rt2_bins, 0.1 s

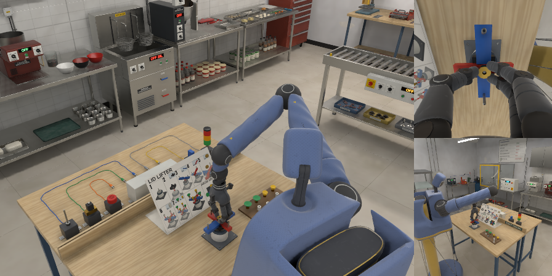R 534 -36 136, -2 0 -100, -99 -13 2, 15, tips 0 -20 176, 15 17 177, -15 19 177. Base. Camera -509 672 1372, 72 -44 -53, -53 -85 -1

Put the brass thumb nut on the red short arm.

0 128 128 128 129 128 93 254 128 128 128 128 128 128 128 128 128 128 128 128
